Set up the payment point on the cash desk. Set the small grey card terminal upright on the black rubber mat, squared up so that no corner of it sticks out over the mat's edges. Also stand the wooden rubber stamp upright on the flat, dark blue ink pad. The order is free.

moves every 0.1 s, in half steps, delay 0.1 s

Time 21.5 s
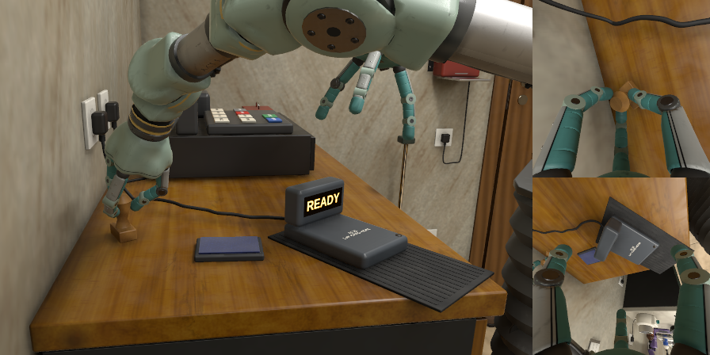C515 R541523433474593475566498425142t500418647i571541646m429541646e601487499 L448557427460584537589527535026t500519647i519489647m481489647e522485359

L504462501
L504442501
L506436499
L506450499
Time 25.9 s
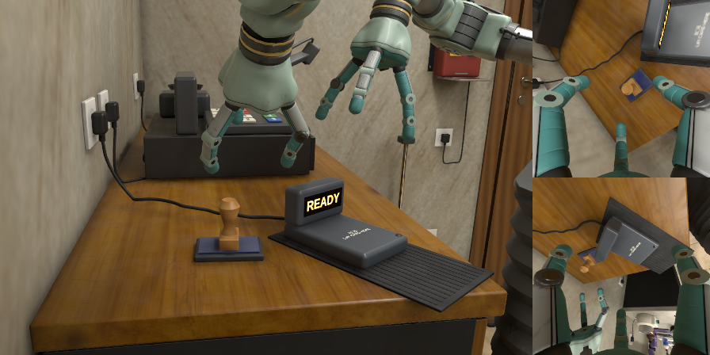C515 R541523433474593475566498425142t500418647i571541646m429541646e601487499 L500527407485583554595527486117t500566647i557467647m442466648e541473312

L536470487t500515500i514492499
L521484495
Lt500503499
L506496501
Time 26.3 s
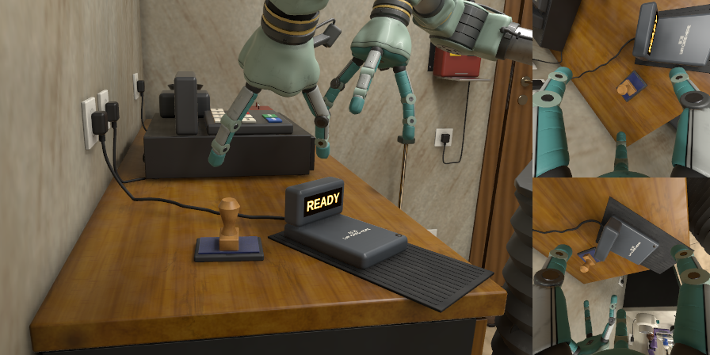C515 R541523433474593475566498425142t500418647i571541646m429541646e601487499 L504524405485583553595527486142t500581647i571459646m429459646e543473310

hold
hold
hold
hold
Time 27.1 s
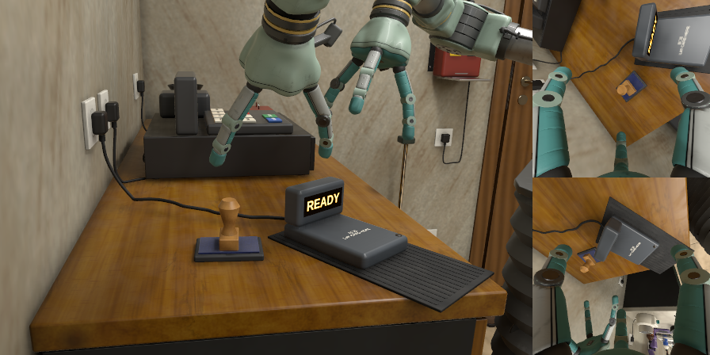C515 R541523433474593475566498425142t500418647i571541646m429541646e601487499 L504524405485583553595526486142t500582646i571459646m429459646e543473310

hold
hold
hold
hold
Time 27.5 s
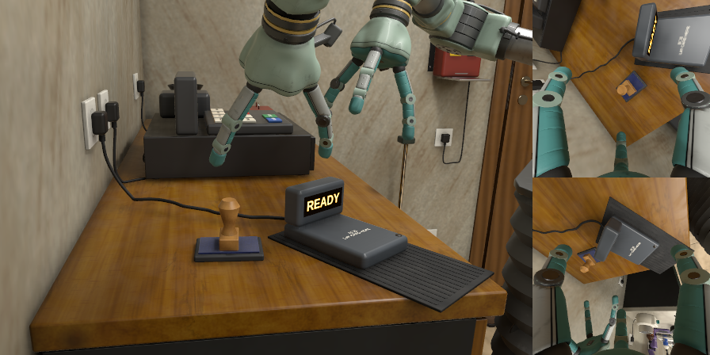C515 R541523433474593475566498425142t500418647i571541646m429541646e601487499 L504524405485583553595526486142t500582646i571459646m429459646e543473310

done
